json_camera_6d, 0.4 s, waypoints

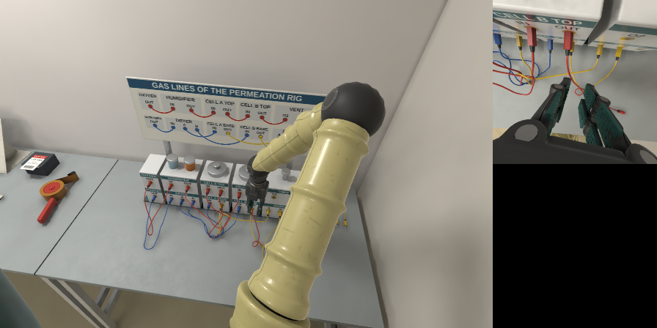R 36 179 1120, -4 74 67, 95 25 -21, 26. Camera 1945, 3 -73 -68
{"arm": {"position": [0.036, 0.179, 1.120], "rotation": [0.323, -0.623, 0.712, 0.945, 0.247, -0.213], "gripper": 0.026}}

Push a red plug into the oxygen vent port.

{"arm": {"position": [0.083, 0.238, 1.067], "rotation": [0.756, -0.416, 0.506, 0.653, 0.533, -0.538], "gripper": 0.026}}
